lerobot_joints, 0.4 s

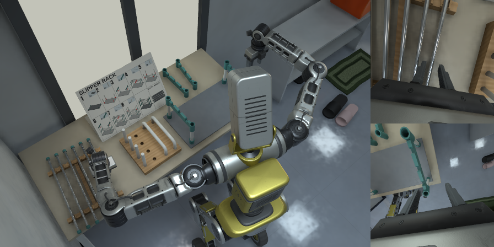R joints 102 52 -90 80 96 -101 17, 500 -330 264, 0 0 -100, 20 -98 0, 64. L joints 108 93 -128 98 83 -60 12, 365 514 61, 19 2 -98, 9 -100 0, 31. Torso joints 340. Base. Camera -409 467 1573, 48 -23 -85, -43 -90 0
{"right_j1.pos": 102.5, "right_j2.pos": 52.5, "right_j3.pos": -90.1, "right_j4.pos": 80.2, "right_j5.pos": 96.1, "right_j6.pos": -101.1, "right_j7.pos": 16.8, "right_grip.pos": 58, "left_j1.pos": 108.4, "left_j2.pos": 93.2, "left_j3.pos": -128.0, "left_j4.pos": 98.5, "left_j5.pos": 83.4, "left_j6.pos": -59.8, "left_j7.pos": 12.3, "left_grip.pos": 28, "t1.pos": 339.9, "forward.pos": 0.0, "left.pos": 0.0, "turn_left.pos": 0.0}

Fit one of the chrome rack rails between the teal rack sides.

{"right_j1.pos": 102.8, "right_j2.pos": 52.4, "right_j3.pos": -90.0, "right_j4.pos": 80.0, "right_j5.pos": 96.2, "right_j6.pos": -101.5, "right_j7.pos": 16.8, "right_grip.pos": 58, "left_j1.pos": 104.0, "left_j2.pos": 85.3, "left_j3.pos": -132.5, "left_j4.pos": 91.7, "left_j5.pos": 87.5, "left_j6.pos": -50.2, "left_j7.pos": 12.5, "left_grip.pos": 28, "t1.pos": 336.9, "forward.pos": 0.0, "left.pos": 0.0, "turn_left.pos": 0.0}
